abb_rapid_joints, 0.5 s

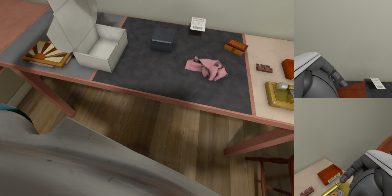R joints -20 128 -21 116 135 32 53, 520 -421 222, 58 58 -57, 71 -71 0, 24, tips 15 19 124, 15 74 125, 6 44 74. L joints -11 85 39 96 113 -55 39, 500 439 392, 28 -76 -59, -94 -35 -1, 12, tips 15 -27 124, 15 -66 125, 7 -44 68. Torso joints 308. Base. Head 26 60. Camera 128 29 546, 45 22 -87, 44 -90 0
T_ROB_R: MoveAbsJ [-20.2,127.9,-20.8,116.0,135.1,32.5,53.4], vmax, fine, tool0;
T_ROB_R: g_MoveTo 24.5;
T_ROB_R: Set_thumb [14.7,19.5,124.1];
T_ROB_R: Set_index [15.4,74.1,125.0];
T_ROB_R: Set_middle [6.4,43.9,74.2];
T_ROB_L: MoveAbsJ [-10.6,84.8,39.4,96.0,113.0,-54.6,38.6], vmax, fine, tool0;
T_ROB_L: g_MoveTo 12.4;
T_ROB_L: Set_thumb [15.4,-27.3,123.9];
T_ROB_L: Set_index [15.0,-65.7,125.1];
T_ROB_L: Set_middle [6.8,-43.7,68.1];
Set_torso [308.2];
Set_base [0.0,0.0,0.0];
Set_head [25.9,60.2];

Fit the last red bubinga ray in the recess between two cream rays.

T_ROB_R: MoveAbsJ [-20.3,127.7,-20.7,115.7,134.9,32.3,53.6], vmax, fine, tool0;
T_ROB_R: g_MoveTo 24.3;
T_ROB_R: Set_thumb [14.8,19.3,124.1];
T_ROB_R: Set_index [15.4,74.3,125.0];
T_ROB_R: Set_middle [6.3,44.0,73.6];
T_ROB_L: MoveAbsJ [-10.6,85.0,39.3,96.1,113.0,-54.4,38.8], vmax, fine, tool0;
T_ROB_L: g_MoveTo 0.0;
T_ROB_L: Set_thumb [15.0,-31.0,123.2];
T_ROB_L: Set_index [16.2,-62.4,124.4];
T_ROB_L: Set_middle [6.7,-43.7,68.5];
Set_base [-25.6,144.6,0.1];
Set_head [25.8,60.2];
